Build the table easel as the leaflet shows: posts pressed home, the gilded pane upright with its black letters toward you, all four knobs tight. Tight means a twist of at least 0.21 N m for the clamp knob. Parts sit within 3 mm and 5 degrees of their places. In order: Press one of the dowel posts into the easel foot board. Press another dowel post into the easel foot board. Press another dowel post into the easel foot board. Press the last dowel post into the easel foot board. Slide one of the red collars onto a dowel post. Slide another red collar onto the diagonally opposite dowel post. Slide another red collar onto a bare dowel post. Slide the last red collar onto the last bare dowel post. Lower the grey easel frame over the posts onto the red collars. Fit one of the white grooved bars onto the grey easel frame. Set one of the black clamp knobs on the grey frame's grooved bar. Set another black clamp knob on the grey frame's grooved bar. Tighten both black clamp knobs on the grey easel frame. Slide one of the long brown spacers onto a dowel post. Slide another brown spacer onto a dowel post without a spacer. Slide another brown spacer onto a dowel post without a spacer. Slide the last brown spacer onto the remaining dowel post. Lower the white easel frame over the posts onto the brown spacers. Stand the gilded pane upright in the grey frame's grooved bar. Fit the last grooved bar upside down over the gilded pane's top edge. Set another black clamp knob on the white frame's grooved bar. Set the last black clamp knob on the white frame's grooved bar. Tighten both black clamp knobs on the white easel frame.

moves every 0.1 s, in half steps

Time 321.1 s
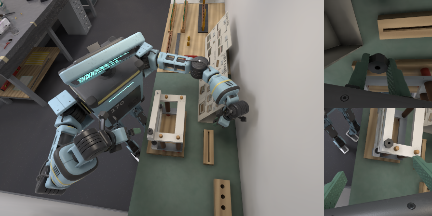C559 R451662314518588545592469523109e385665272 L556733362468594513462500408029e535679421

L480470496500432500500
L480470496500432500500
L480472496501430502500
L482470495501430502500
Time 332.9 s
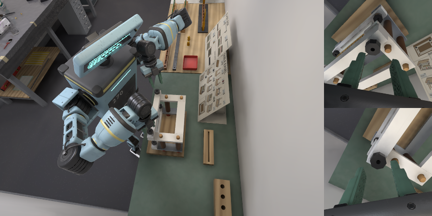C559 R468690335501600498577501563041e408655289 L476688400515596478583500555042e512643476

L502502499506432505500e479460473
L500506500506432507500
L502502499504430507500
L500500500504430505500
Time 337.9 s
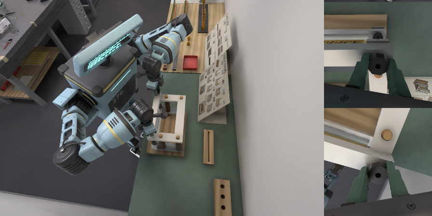C559 R468702335500600497543498410029e406651290 L475702397500600501535499594029e513645463

R500500500499606498500 L500502500500604500500e512530490
R500498500499604498500 L500500500500604500500
R501498502500604500500e494476508 L498500501500604500500
R501498502500604500500 L498500501500604500500
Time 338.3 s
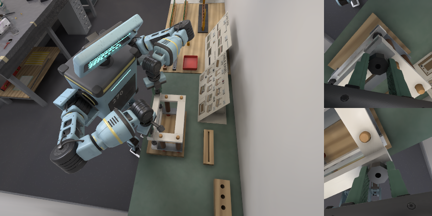C559 R468702335500600498457498410029e404648291 L475702397500600501595500532029e516652462

R501498502499590498514 L498500501501590502515e507520494
R501498502499516498511 L500500500500518500511
R500500500500438500500 L500500500500438500500
R499502498500402500500 L500500500500400500500e492474509
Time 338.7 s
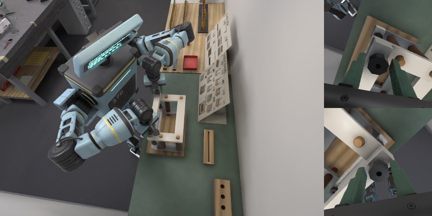C559 R468702335501600497444498417040e404647291 L474702397500600501598500517040e516653461

R499502498500394500500e504520493 L499500498500394500500
R500500500500394500500 L500500500500394500500
R500498500500394500500 L500498500500394500500e486466508
R500502500498394501500 L500500500500394500500
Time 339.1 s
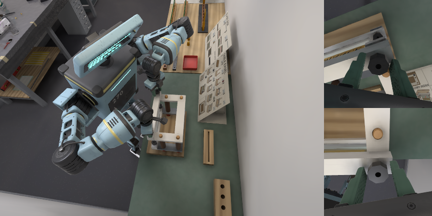C559 R468702335500600498521498402040e405652289 L474702397500600501556499583040e514646463

R500500500498394501500e505514496 L500500500500394500500
R500502500500394500500 L500502500500394500500
R500500500500394500500e503514495 L500500500498394501500e484464509
R499500498500394500500 L500498500498394501500
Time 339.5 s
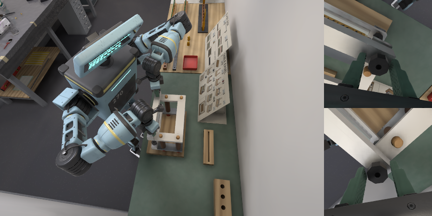C559 R468702335501600498579498439040e406655289 L474702397500600501489499599040e511639464

R500500500500394500500 L501498502500394500500
R500502500500394500500e506514498 L500500500500396500500e478466504
R500500500500394500500 L500500500500396500500
R498498501500394500500 L500500500500394500500e474464504
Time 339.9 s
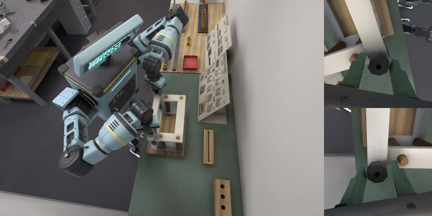C559 R468702335501600498599500515040e407659288 L475702397500600501421499561040e506632466

R500500500498402501460 L500500500500402500460
R500500500498438501500 L500498500500438500500
hold
hold
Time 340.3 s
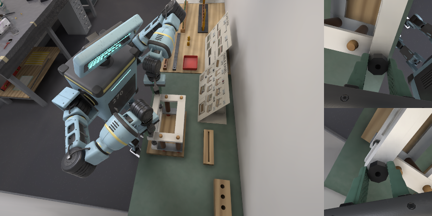C559 R468702335501600497575501566030e408661288 L474702397499600501400499508031e503628466

R500502500500508500500 L500500500500508500500
R500502500500544500500 L500500500500544500500
R500502500500584500500e494484502 L500500500500584500500e520524496
R500500500500604500500 L500500500500604500500
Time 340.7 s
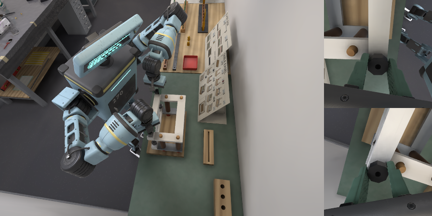C559 R468702335501600497592500539030e408659288 L474702397500600501408499539031e505631466

R500500500500606500500 L500500500500606500500
R500500500500606500500e495482504 L500500500500606500500e520534496
R502500499502606499500 L499500498500606500500
R502500499502606499500 L499500498500606500500
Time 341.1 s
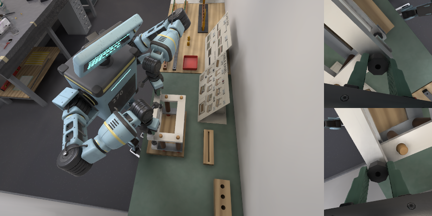C559 R468702335500600497592499460030e407656288 L474702397500600501465499594031e510638465

R500500500500606500500 L502500499500606500500e517532493
R501500502500606500500e493478504 L500500500500606500500
R501500502500606500500 L500500500500606500500
R500500500502606499500 L499498498500606500500e512528492
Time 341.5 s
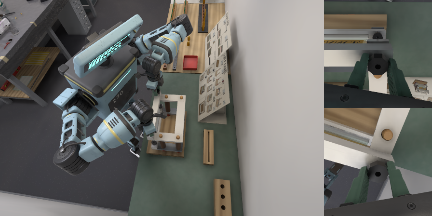C559 R468702335500600497535498406030e406652289 L474702397500600501543499590031e514646463

R502500499499606498500 L499500498500606500500
R500500500500606500500 L499500498500606500500
R501500502502606499500 L500500500500606500500e511528495
R501500502500606500500 L500500500500606500500
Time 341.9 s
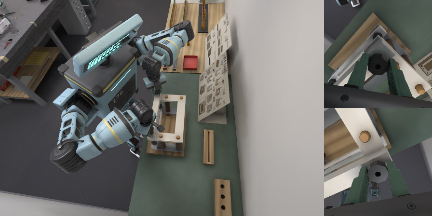C559 R468702335500600498457498410030e404648290 L475702397500600501595500532031e516652461

R501500502500592500515e496480507 L498498501500590500515
R500500500500518500510 L499498498500516500510e502502499
R500500500500438500500 L500500500500438500500
R500498500501400498500 L500500500500400500500e491470511
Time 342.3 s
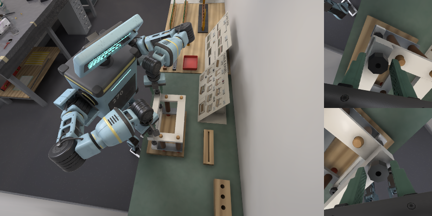C559 R468702335500600497436498423040e404647291 L475702397500600500600500508040e517653461

R499502498500394500500 L500502500501394502500
R500500500500394500500e505516494 L500500500500394500500e488468510
R500500500500394500500 L500500500500394500500
R500500500500394500500 L500498500500394500500e486466510
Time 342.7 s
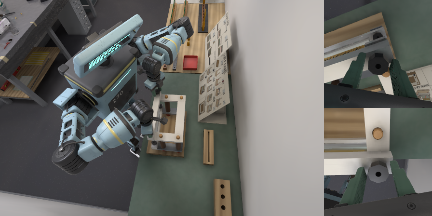C559 R468702335500600498521498402040e405651289 L474702397500600501556499583041e514647463

R500500500500394500500 L500500500500394500500
R500500500500394500500e503512497 L500500500500394500500
R499502498500394500500 L500500500500394500500
R500500500500394500500 L500498500500394500500e481466508
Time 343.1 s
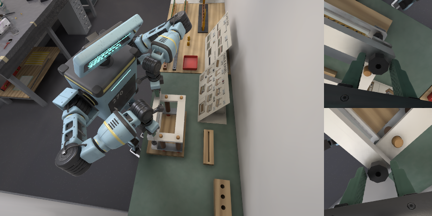C559 R468702335500600498585499447040e406655289 L475702397500600501479499598041e511640464

R500500500500394500500 L500500500500396500500
R500500500500394500500e504512499 L500500500499396498500e477464507
R500500500500394500500 L500500500500394500500
R500500500500394500500 L500500500500394500500e476466505
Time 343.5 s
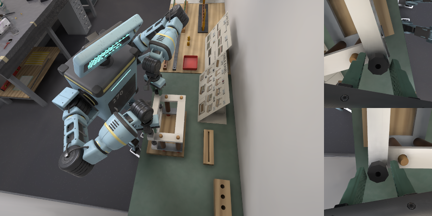C559 R468701335500600498597500524040e407658288 L475702397500600501415499553041e506632465

R500502500500402500460 L500502500500402500460
R500500500500438500500 L500498500499440498500
L500498500500478500500
hold
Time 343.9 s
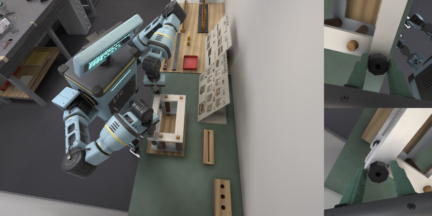C559 R468702335500600498575501566040e408661287 L474702397500600501400500508031e503628466

hold
hold
hold
hold
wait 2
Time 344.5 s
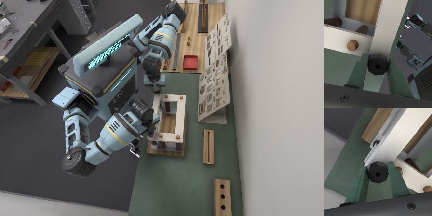C559 R468702335500600498575501566031e408661288 L475702397500600501400500508031e503628466

R500500500500544500500e494488502 L500500500500546500500e507510502
R500500500500588500500 L500500500500590500500
R500500500500604500500 L500498500500604500500
R500500500500606500500 L500498500500604500500e525534499
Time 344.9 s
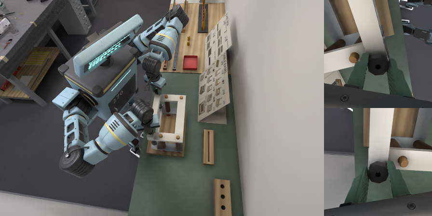C559 R468702335500600498600500509031e408659288 L475702397500600501424499565031e507633465

R499500498500606500500 L500500500500606500500
R499500498500606500500 L498500501500606500500e520532498
R500500500500606500500 L498500501500606500500
R500500500500606500500e495478506 L500498500501606502500e515530495
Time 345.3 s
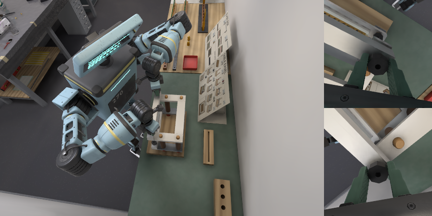C559 R468702335500600498582499443031e406656288 L474702397500600501484499599031e511641464

R500500500500606500500 L500498500501606502500
R500498500500606500500 L500498500500606500500e515532494
R500498500500606500500 L500500500500606500500
R500500500500606500500 L500500500500606500500e511526495
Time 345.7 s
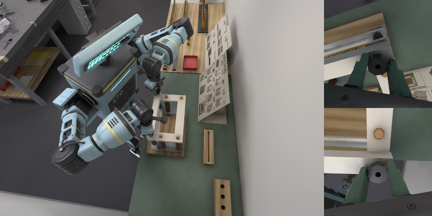C559 R468702335500600498506498400031e405651290 L475702397500600501568500574031e515648463

R501500502500606500500 L500500500500606500500
R501498502500606500500 L498498501500606500500
R501498502500606500500e494476508 L499498498500606500500e510528491
R501500502500592500514 L499500498500592500515
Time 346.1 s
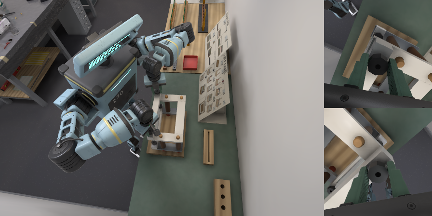C559 R468702335500600497433498426031e404647291 L475702397499600501600501504032e517654461

R501498502500518500509 L498500499500516500509
R500498500500438500500 L500500500500436500500e493480504
R499500498500400500500 L500500500500402500500
R499502498500394500500e502518493 L500500500500394500500e488466510
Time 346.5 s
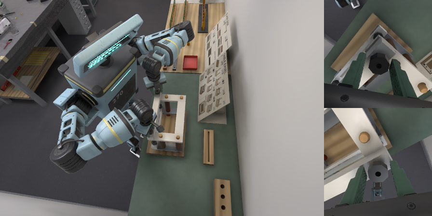C559 R468702335500600498471498404040e405649290 L474702397500600500589500546040e516652462

R500502500500394500500 L500500500500394500500
R500500500500394500500 L500498500500394500500
R500502500500394500500e505518494 L500500500500394500500e486468508
R500500500500394500500 L500500500500394500500
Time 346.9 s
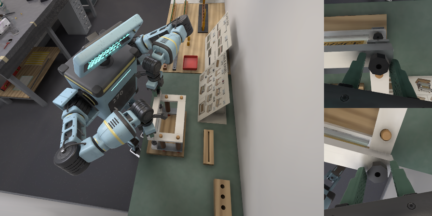C559 R468702335500600498549498413040e406653289 L475702397500600500528500596040e513645463

R500498500500394500500 L500500500500394500500e484464511
R500502500500394500500e505516496 L500500500500394500500
R500500500500394500500 L500498500500394500500
R500498500500394500500 L500498500500396500500
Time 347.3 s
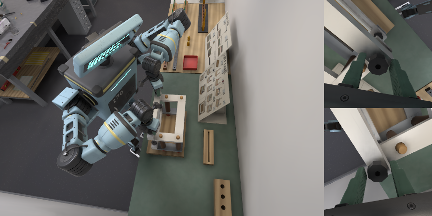C559 R468702335500600498597499475040e407656288 L474702397500600501451499587040e510638465

R500502500500394500500e505516496 L500502500500396500500e483470505
R500500500500394500500 L500500500500394500500
R498500499500394500500 L500500500500394500500e475464506
R500500500500402500460e504512499 L500498500500402500460
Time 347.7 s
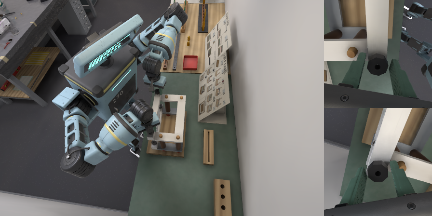C559 R468702335500600498586501551039e408660288 L475702397499600501403499526039e505631466

R500500500500438500500 L500498500499438498500
hold
hold
R500498500500508500500 L500500500500508500500
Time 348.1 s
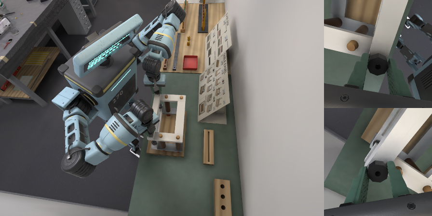C559 R468702335500600498575501566031e408661288 L474702397499600501400499508031e503628466

R500498500500544500500 L500500500500544500500
R500500500500584500500 L500500500500584500500
R500500500500604500500e495482504 L500500500500604500500e525534499
R500498500500606500500 L500500500500606500500
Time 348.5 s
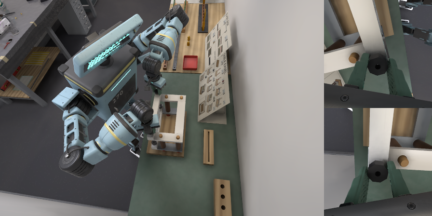C559 R468702335500600498600500509031e407659288 L474702397500600501424499565031e507633465

R500498500500606500500 L500500500500606500500
R500498500500606500500 L500500500500606500500e522534496
R501498502500606500500 L500500500500606500500
R501498502500606500500e495478506 L500500500500606500500e517530495
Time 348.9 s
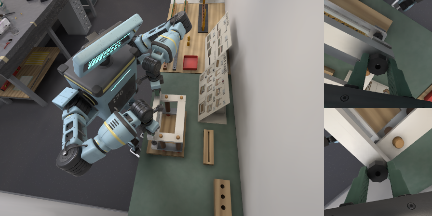C559 R468702335500600497576498435031e407655288 L475702397500600501494499600031e511641464

R501500502500606500500 L500500500500606500500
R501498502500606500500 L499500498500606500500e512526492
R500498500500606500500 L499500498501606502500
R501498502500606500500 L498500499501606502500
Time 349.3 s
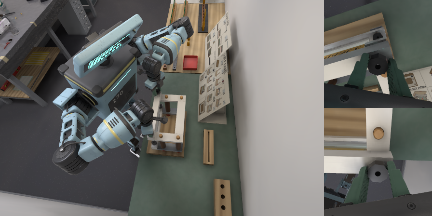C559 R468702335500600497516498401031e405651289 L475702397500600501560500580031e514647463

R501498502499606498500e493478506 L498500501500606500500e512532490
R501498502501606498500 L498500499500606500500
R501498502502606499500 L499500498500606500500e508524491
R501498502502592499514 L500500500500590500515
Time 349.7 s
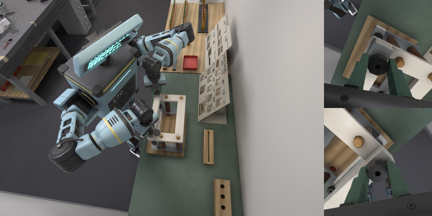C559 R468702335500600497433498426031e404647291 L475702397500600501600500504031e517654461

R501498502500518500509 L500498500500516500510
R500500500500436500500e506510498 L500500500500438500500
R499502498500400500500 L499500498500402500500e492472509
R499500498500394500500 L500500500500394500500
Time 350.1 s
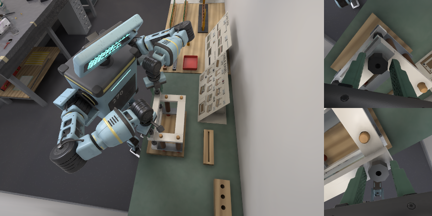C559 R468702335500600497462498408040e405648290 L475702397500600500593500537041e516652461

R498500501500394500500 L500500500500394500500e488468508
R500500500500394500500 L500500500500394500500
R500500500500394500500e503514495 L500500500500394500500e486466508
R500500500500394500500 L500500500500394500500
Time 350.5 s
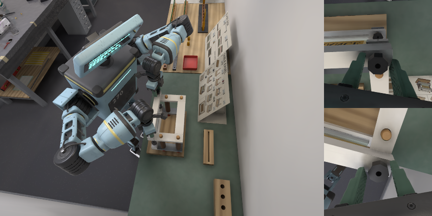C559 R468702335500600497549498413040e406653289 L475702397500600501529499596041e514645463

R500500500500394500500 L500498500500394500500
R500500500500394500500e505516496 L498498501500394500500e486464508
R500500500500394500500 L500500500500394500500
R500500500500394500500 L500500500498394501500e479466508
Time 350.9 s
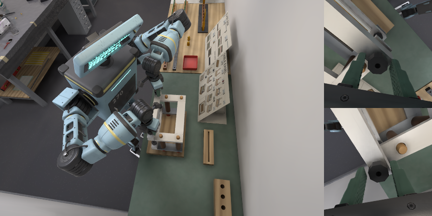C559 R468702335501600498597499475040e407656288 L474702397500600501451499587041e510638464

R499502498500394500500 L500500500498394501500
R500500500500394500500e504512499 L500500500500394500500
R500500500498394501500 L500500500500396500500
R500500500500402500460 L500498500500402500460e472462504
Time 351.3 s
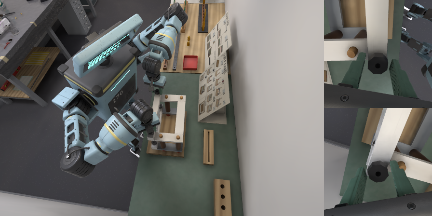C559 R468702335501600498586501552040e408660288 L474702397500600501403499526040e505631466

R500502500501440502500 L501500502500438500500
R500500500500478500500
R500500500
hold
L500500500
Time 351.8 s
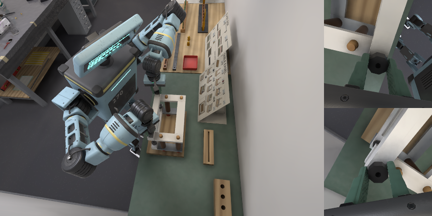C559 R468702335500600498575501566030e408661287 L474702397499600500400499508029e503628466

hold
hold
R500500500500546500500 L500500500500544500500
R500500500500590500500e494482502 L500500500500588500500
R500498500500604500500 L500500500500604500500
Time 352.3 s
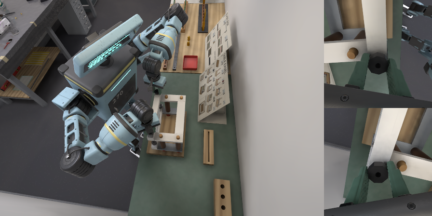C559 R468702335500600498596500529030e408660288 L475702397500600500413499548029e506632466

R500498500500606500500 L500500500500606500500e522532498
R500498500500606500500 L500500500500606500500
R500498500500606500500 L500500500500606500500
R500498500500606500500e495480506 L500500500500606500500e519530492
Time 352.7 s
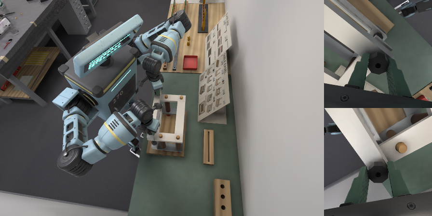C559 R468702335500600498587499451030e407657288 L475702397500600501474499597029e511640465

R500498500500606500500 L500500500500606500500
R500498500500606500500 L498500501500606500500
R500500500500606500500 L498500501500606500500e515530495
R500498500500606500500e493480504 L500500500500606500500
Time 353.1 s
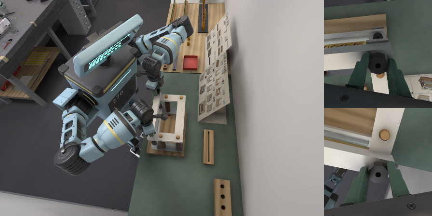C559 R468702335500600498526498403030e406653289 L475702397500600501552500586029e514646463

R500498500500606500500 L500500500500606500500
R500498500500606500500 L498498501500606500500e511526495
R500498500500606500500 L498500501500606500500
R501498502502606499500e492474509 L500500500500606500500
